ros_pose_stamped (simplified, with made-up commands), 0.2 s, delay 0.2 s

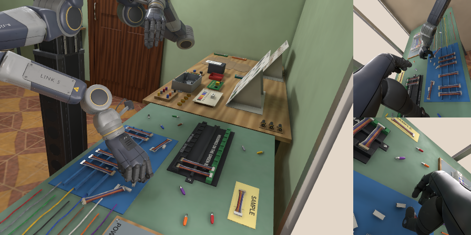R 400 -332 29, 2 -1 -100, 99 -15 2, 10, tips 17 29 107, 18 65 108, 6 43 74, -10 40 66, -21 39 60. L 248 39 319, 10 -24 -97, -37 89 -26, 96, tips 15 12 123, 21 -106 124, 4 -106 125, -13 -107 122, -28 -104 102. Base. Camera 633 -815 490, -24 87 -44, 94 33 12
right_pose: {position: {x: 0.3997, y: -0.3316, z: 0.0287}, orientation: {x: 0.759, y: 0.652, z: 0.004, w: 0.008}}
right_gripper: {position: 0.0103}
right_thumb: {thumb_x: 0.0175, thumb_y: 0.0289, thumb_z: 0.1069}
right_index: {index_x: 0.0177, index_y: 0.0649, index_z: 0.1082}
right_middle: {middle_x: 0.0065, middle_y: 0.0434, middle_z: 0.0743}
right_ring: {ring_x: -0.0098, ring_y: 0.0405, ring_z: 0.0657}
right_little: {little_x: -0.0212, little_y: 0.0388, little_z: 0.0598}
left_pose: {position: {x: 0.2477, y: 0.0392, z: 0.3190}, orientation: {x: -0.195, y: 0.972, z: -0.127, w: 0.024}}
left_gripper: {position: 0.0960}
left_thumb: {thumb_x: 0.0151, thumb_y: 0.0120, thumb_z: 0.1231}
left_index: {index_x: 0.0211, index_y: -0.1057, index_z: 0.1242}
left_middle: {middle_x: 0.0040, middle_y: -0.1062, middle_z: 0.1253}
left_ring: {ring_x: -0.0125, ring_y: -0.1069, ring_z: 0.1215}
left_little: {little_x: -0.0281, little_y: -0.1044, little_z: 0.1022}
base: {forward: 0.0000, left: 0.0000, turn_left: 0.000}

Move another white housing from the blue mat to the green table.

right_pose: {position: {x: 0.3953, y: -0.3382, z: 0.0210}, orientation: {x: 0.741, y: 0.671, z: 0.005, w: 0.006}}
right_gripper: {position: 0.0101}
right_thumb: {thumb_x: 0.0174, thumb_y: 0.0295, thumb_z: 0.1069}
right_index: {index_x: 0.0177, index_y: 0.0648, index_z: 0.1081}
right_middle: {middle_x: 0.0057, middle_y: 0.0436, middle_z: 0.0744}
right_ring: {ring_x: -0.0098, ring_y: 0.0405, ring_z: 0.0655}
right_little: {little_x: -0.0210, little_y: 0.0388, little_z: 0.0598}
left_pose: {position: {x: 0.2487, y: 0.0393, z: 0.3188}, orientation: {x: -0.195, y: 0.972, z: -0.127, w: 0.024}}
base: {forward: 0.0000, left: 0.0002, turn_left: 0.000}
